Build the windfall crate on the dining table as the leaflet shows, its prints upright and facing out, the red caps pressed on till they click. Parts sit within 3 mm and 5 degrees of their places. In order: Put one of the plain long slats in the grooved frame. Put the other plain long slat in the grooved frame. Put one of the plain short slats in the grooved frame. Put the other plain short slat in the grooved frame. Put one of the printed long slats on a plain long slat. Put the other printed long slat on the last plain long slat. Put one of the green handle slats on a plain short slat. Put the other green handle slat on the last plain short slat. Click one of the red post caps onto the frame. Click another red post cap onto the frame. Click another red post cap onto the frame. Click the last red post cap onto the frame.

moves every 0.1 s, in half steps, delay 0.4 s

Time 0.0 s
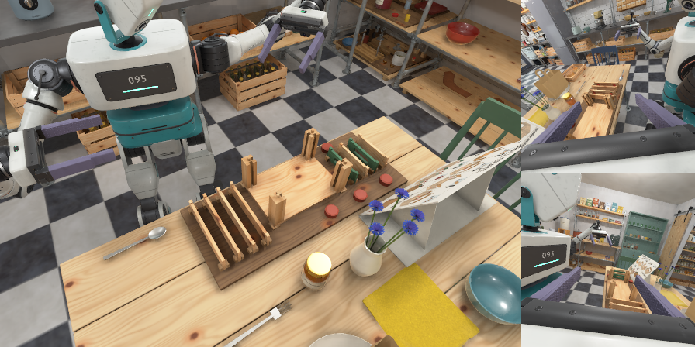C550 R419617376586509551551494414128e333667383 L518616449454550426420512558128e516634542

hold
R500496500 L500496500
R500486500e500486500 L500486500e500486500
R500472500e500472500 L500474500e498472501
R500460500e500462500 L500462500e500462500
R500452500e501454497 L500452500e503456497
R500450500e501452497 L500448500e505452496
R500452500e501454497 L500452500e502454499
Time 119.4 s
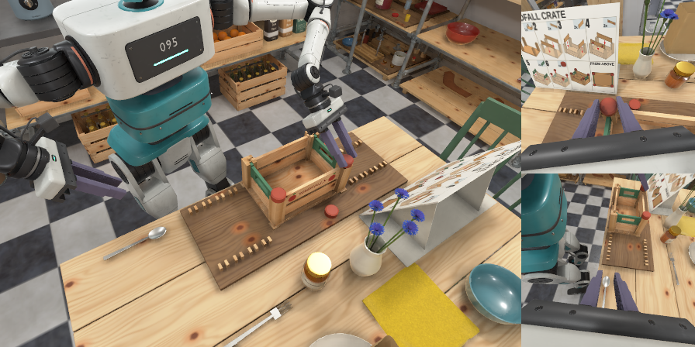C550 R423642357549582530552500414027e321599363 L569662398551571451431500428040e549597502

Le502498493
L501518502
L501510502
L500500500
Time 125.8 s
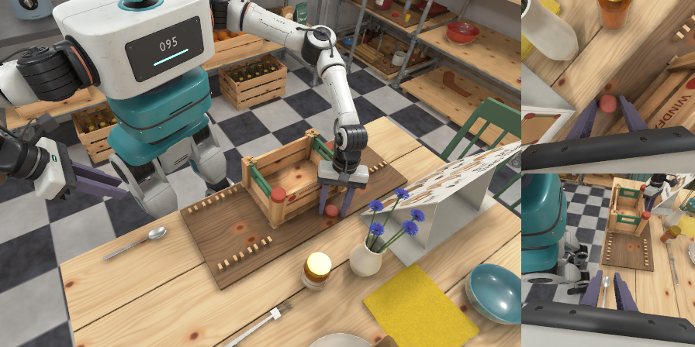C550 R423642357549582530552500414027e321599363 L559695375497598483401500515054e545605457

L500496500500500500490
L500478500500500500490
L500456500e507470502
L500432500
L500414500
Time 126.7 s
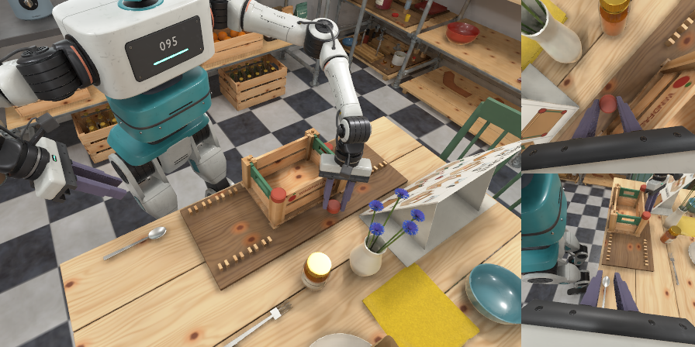C550 R423642357549582530552500414027e321598363 L559686375498598482401500515040e546599458

L500468500
hold
hold
hold
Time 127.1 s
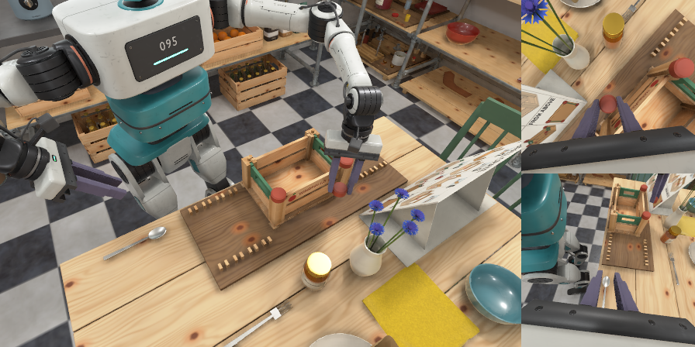C550 R423642357549582530552500414027e321599363 L559665375497598482401500515040e548590461

L474500509
L444496522
L423494534
L410494538
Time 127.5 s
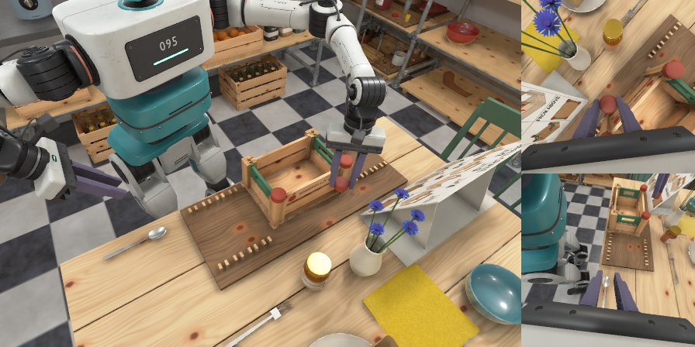C550 R423642357549582530552500414027e321599363 L559661376497598483401500515040e548588461

L404496540
L404494540e502480525
L404494540e500484513
L404494540e499490504
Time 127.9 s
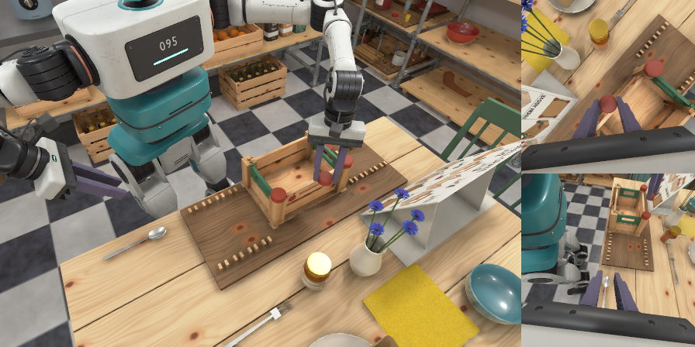C550 R423642357549582530552500414027e321599363 L546660381498598482401501515040e549587467

L404496540e497488499
L406496540
L406494540
L409494536
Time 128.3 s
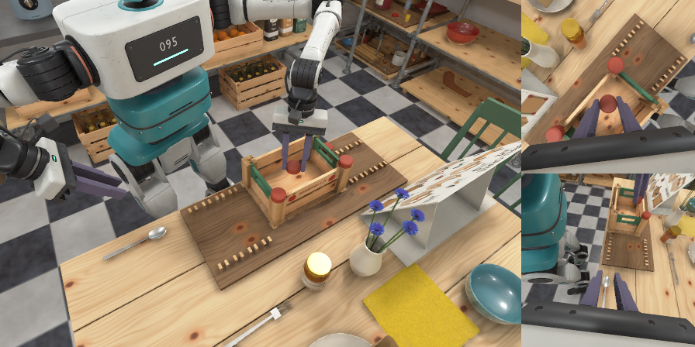C550 R423642357549582530552500414027e321599363 L525659390498598482401501515040e550583472

L433508526
L459518517
L482514509
hold
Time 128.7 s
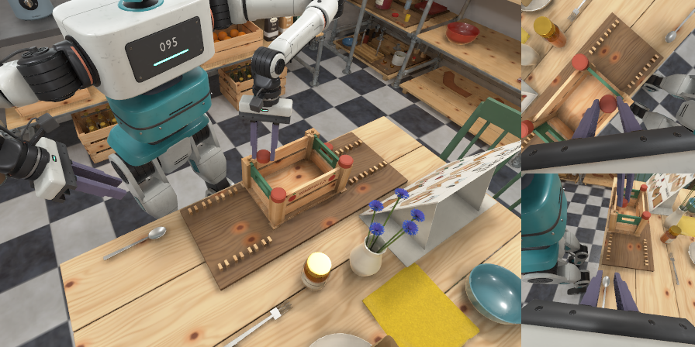C550 R423642357549582530552500414027e321599363 L504657398498598482401500515040e549581472

hold
hold
hold
L499504498
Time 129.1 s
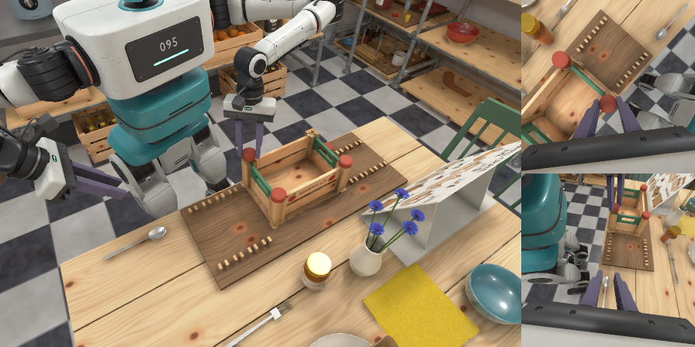C550 R423642357549582530552500414027e321599363 L497660402497598483401500515040e549582468

L499506496
L499506496
L499506498
L500508500
L500512500
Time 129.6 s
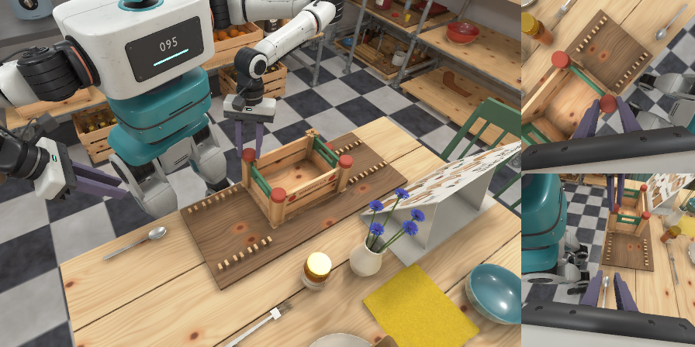C550 R423642357549582530552500414027e321599363 L496660401497598483401500515040e549582468

L500514500
L500512500
L500508500
L500510500
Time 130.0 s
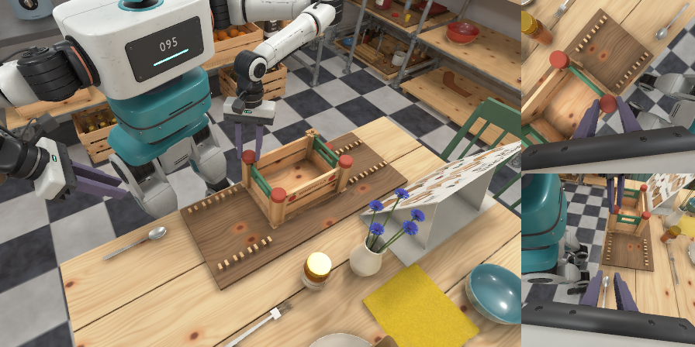C550 R423642357549582530552500414027e321599363 L496662401497598483401500515040e549583467

L500512500
hold
hold
hold
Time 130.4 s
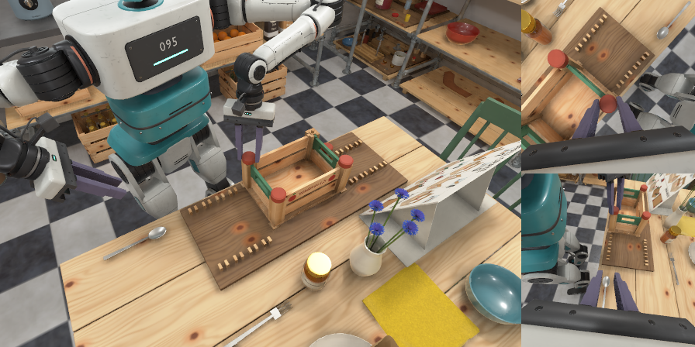C550 R423642357549582530552500414027e321599363 L496663401497598483401500515040e549584467

L500508500
L500504500
L500502500
L500498500
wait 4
L500500500500500500514
hold
hold
hold
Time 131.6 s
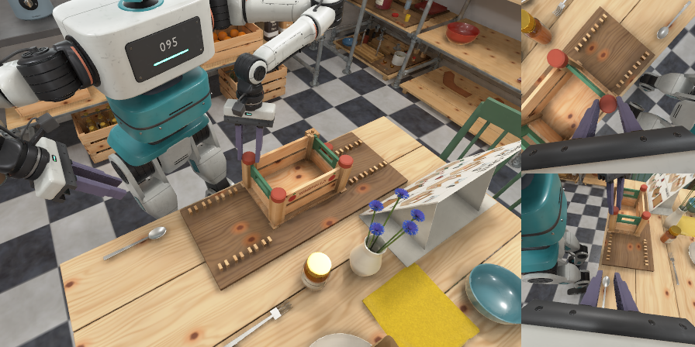C550 R423642357549582530552500414027e321599363 L496664401497598483401500515040e549584467

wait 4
L505470502499498498500
L515444507497496499500
L542452523489492500500e508478578
L572476542483488500500e509496626
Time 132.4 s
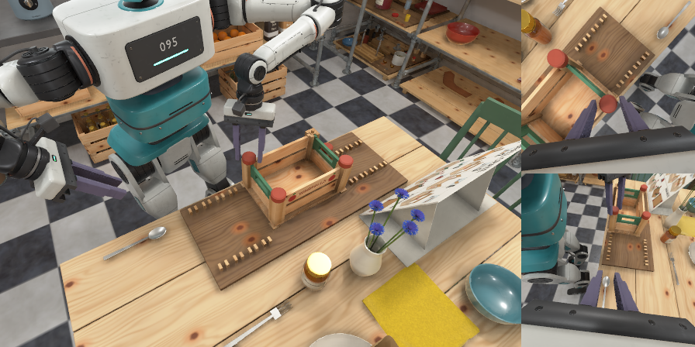C550 R423642357549582530552500414027e321599363 L496664401497598483401500515054e549584467

L588492552478486499500
L590500551476484498500
L588504552476484498500
L589504553478484497500
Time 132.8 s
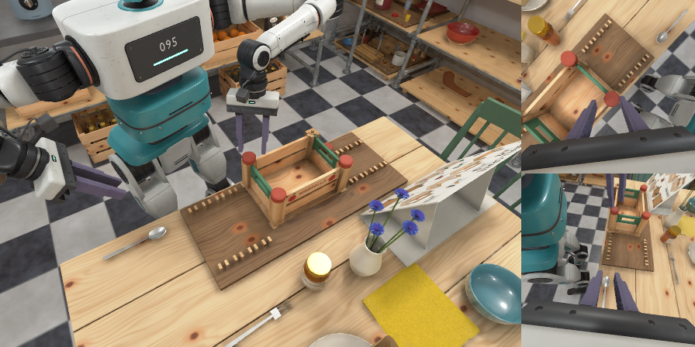C550 R423642357549582530552500414027e321599363 L501655403499598479401501512054e550580475

L591502555478484497500
L593502552478484497500
L593502552478484497500
L591504553478484499500
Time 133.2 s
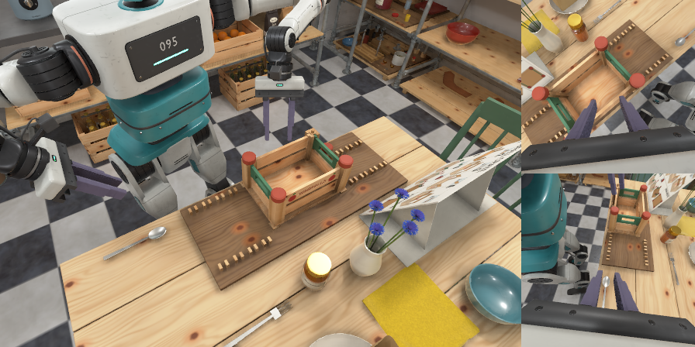C550 R423642357549582530552500414027e321599363 L520655415503592462400503500054e546586510

L591504555477482500500
L591510553476484498500e434512549
L582532545480486497500e458512530
L568554537484488497500
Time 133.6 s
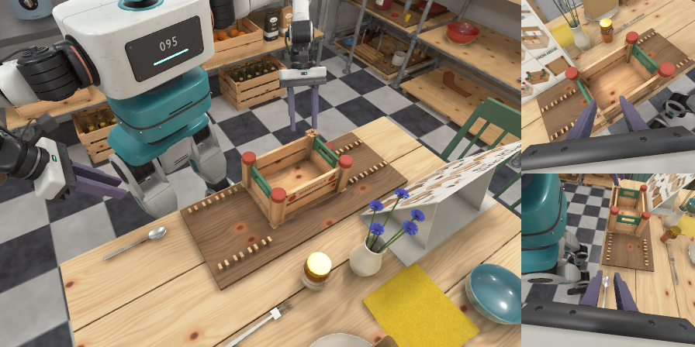C550 R423642357549582530552500414027e321599363 L541655426509584447401503488054e530592537

L543580527491492499500
L522592514496496499500
L506582504
L501560502
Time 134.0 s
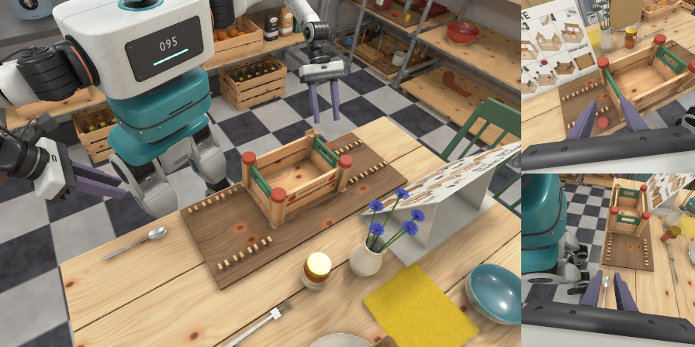C550 R423642357549582530552500414027e321599363 L560658437517574435403501476054e517594548

L501532502
L501510502
hold
hold
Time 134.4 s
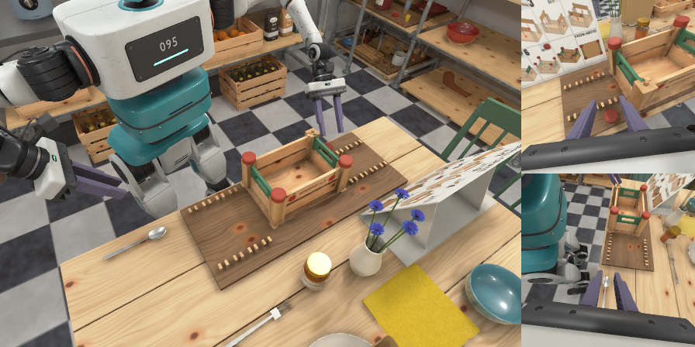C550 R423642357549582530552500414027e321599363 L566676441519571432404500473054e521594545

hold
L501520502
L501538504
L501548502
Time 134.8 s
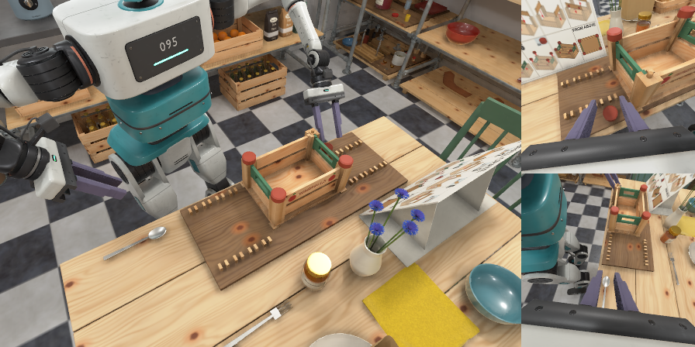C550 R423642357549582530552500414027e321599363 L566680441520571432404500472054e523594544

L500546500
L501536502
L501524502
L501512502
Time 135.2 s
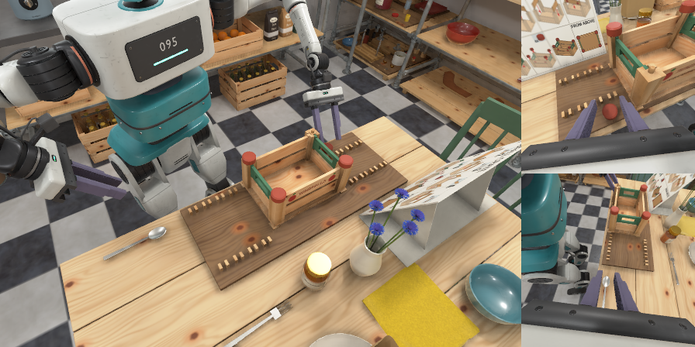C550 R423642357549582530552500414027e321599363 L566685442519571432404500472054e524594542

L501504502
hold
hold
L500500500500498500460
